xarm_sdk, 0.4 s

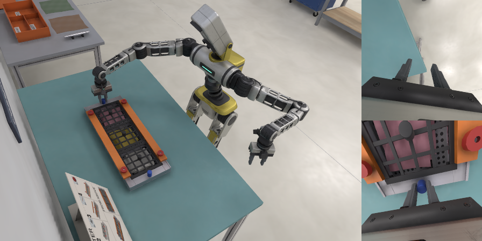R 574 -379 61, 0 0 -100, 99 -14 0, 23. L 238 525 152, 5 7 -100, -75 66 0, 50. Base. Camera 1123 807 1267, -50 -47 -73, -75 65 9
right.set_servo_cartesian([574.0, -378.8, 61.4, 179.7, 0.0, 81.9])
right.set_gripper_position(178)
left.set_servo_cartesian([237.8, 524.7, 152.3, 179.8, 4.9, -131.3])
left.set_gripper_position(387)
base.move(0.0, 0.0, 0.0)

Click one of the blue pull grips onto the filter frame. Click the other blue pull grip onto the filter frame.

right.set_servo_cartesian([573.9, -379.0, 55.4, 180.0, 0.0, 82.0])
right.set_gripper_position(75)
left.set_servo_cartesian([238.9, 524.1, 152.3, 179.7, 4.9, -131.3])
